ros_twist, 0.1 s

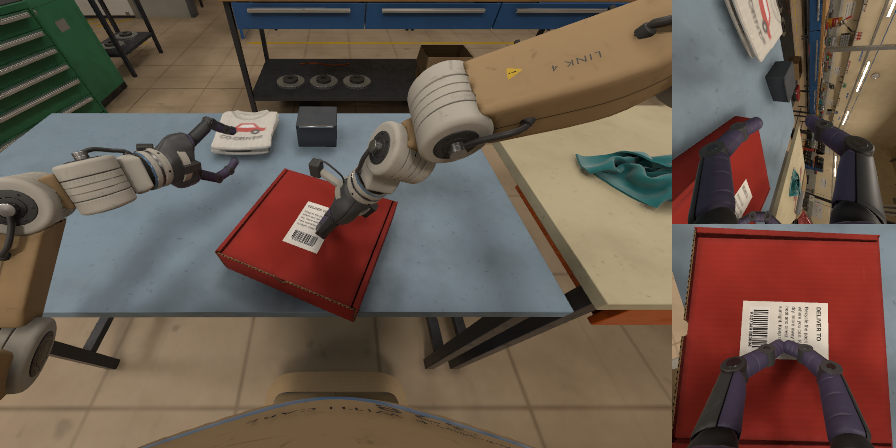R 416 27 81, 20 45 -87, 92 -40 0, 0, tips 0 -6 145, 0 5 146. L 553 218 164, 83 -44 -34, 31 -14 94, 49, tips 0 33 146, 0 -33 146. Base. Head 0 52. Camera 104 1 484, 61 0 -79, 0 -100 0

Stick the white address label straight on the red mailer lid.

right_twist: {linear: {x: -0.037, y: 0.016, z: 0.031}, angular: {x: 0.00, y: 0.00, z: 0.00}}
right_gripper: {position: 0.000}
right_thumb: {thumb_x: 0.000, thumb_y: 0.000, thumb_z: 0.000}
right_index: {index_x: 0.000, index_y: 0.000, index_z: 0.000}
left_twist: {linear: {x: -0.005, y: -0.001, z: 0.003}, angular: {x: 0.00, y: 0.00, z: 0.00}}
left_gripper: {position: 0.050}
left_thumb: {thumb_x: 0.000, thumb_y: 0.000, thumb_z: 0.000}
left_index: {index_x: 0.000, index_y: 0.000, index_z: 0.000}
cmd_vel: {linear: {x: 0.000, y: 0.000}, angular: {z: 0.00}}
head: {pan: 0.00, tilt: 0.00}
